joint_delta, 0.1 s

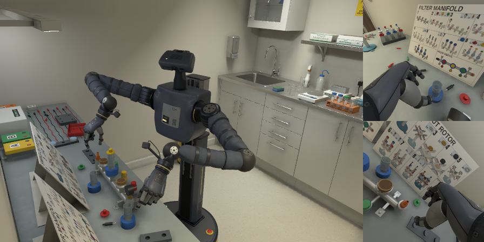R joints 116 54 -112 131 -117 77 -91, 476 -197 129, 2 -1 -100, 99 -15 2, 32, tips 15 14 125, 15 79 125, 6 43 75, -10 40 66, -21 39 60. L joints 61 60 -56 109 43 -69 98, 622 279 114, 35 -42 -84, -77 -64 0, 32, tips 15 -15 124, 15 -79 126, 7 -43 74, -10 -40 66, -21 -39 59. Torso joints 636. Base. Camera 1217 929 793, -73 -57 -38, -63 78 4

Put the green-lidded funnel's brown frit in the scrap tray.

R497389522453529508546501t500500500i500500500m500500499r500500500l500500500 L499501500500500501500500t500500500i500500500m500500500r500500500l500500500 B500500500
